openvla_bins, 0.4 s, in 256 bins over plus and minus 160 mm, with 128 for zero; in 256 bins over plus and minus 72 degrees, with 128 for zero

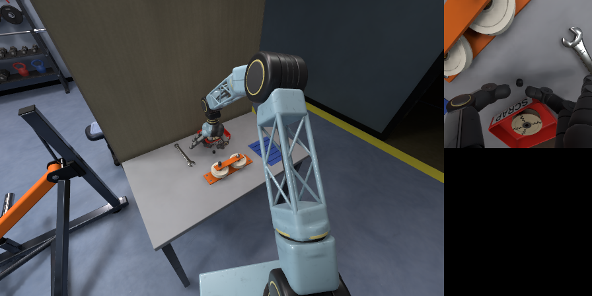R -45 -3 1074, 1 74 68, -99 -10 12, 26, tips 0 -26 158, 30 125 157, 0 24 160, -30 124 157. Camera 788, 0 -73 -69

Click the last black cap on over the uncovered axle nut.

127 126 133 128 126 126 45 128 128 128 128 128 128 128 128 128 128 128 128
